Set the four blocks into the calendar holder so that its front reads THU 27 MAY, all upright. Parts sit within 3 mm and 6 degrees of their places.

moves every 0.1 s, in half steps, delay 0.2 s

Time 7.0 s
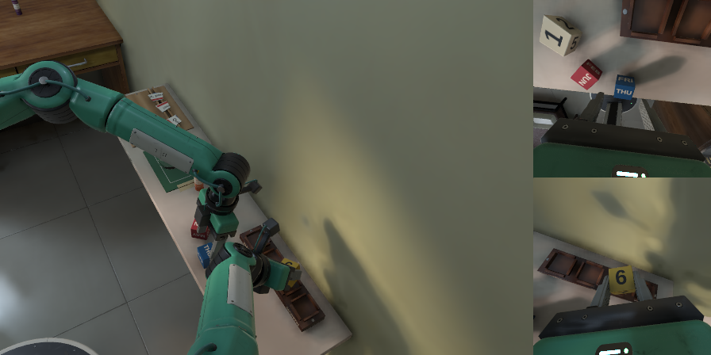C548 R528703367558571540576472442039e492610269 L481706382477597488546500411066e407627414

R502512502523530511500e506514515 L496498499
R500510502513518508500e504508515
R498508500e501498518
R498502500502502500500e499492518
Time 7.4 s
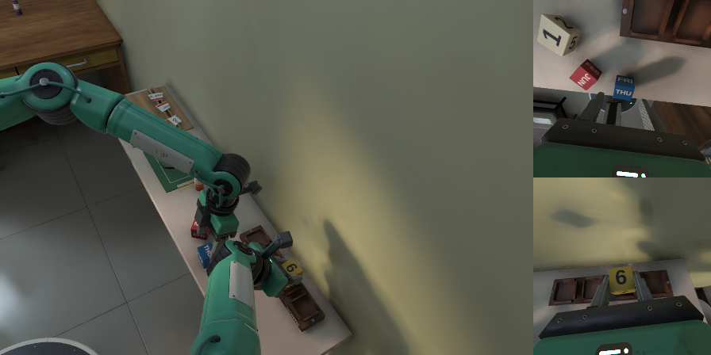C548 R530705368560570537556497417039e493612272 L481707382477597488546499411066e407627414

R498498502
R496498499500500500500
hold
hold
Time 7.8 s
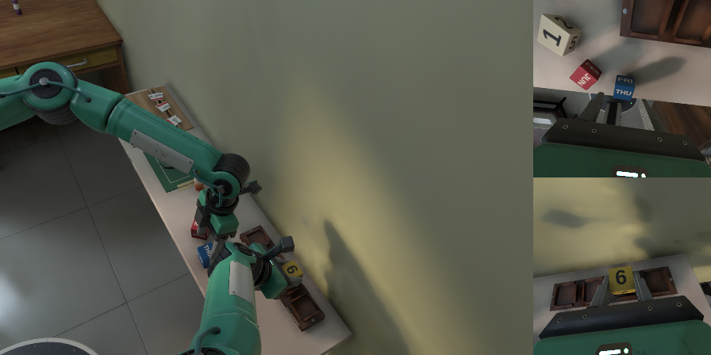C548 R530707368560571537552500415039e493611274 L481707382477597488546499411066e407627414

hold
hold
L494496501
L492496501
hold
